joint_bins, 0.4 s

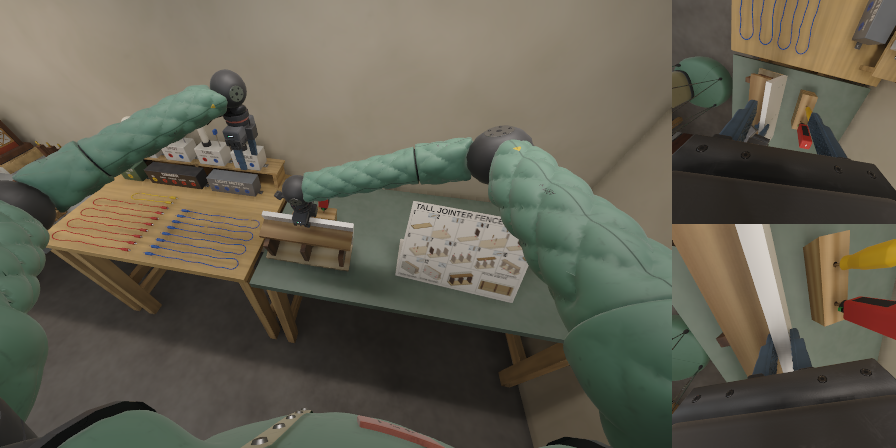R joints 83 10 -111 90 64 -69 7, 771 153 189, 29 -3 -96, 95 -11 29, 18. L joints 69 50 -64 97 -103 101 126, 829 335 410, 0 0 -100, 99 -12 0, 72. Torso joints 911. Base. Camera 150 11 869, 67 4 -74, 7 -100 0

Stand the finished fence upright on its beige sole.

118 126 142 93 178 128 77 1 128 128 128 129 128 128 128 167 128 128 128 128
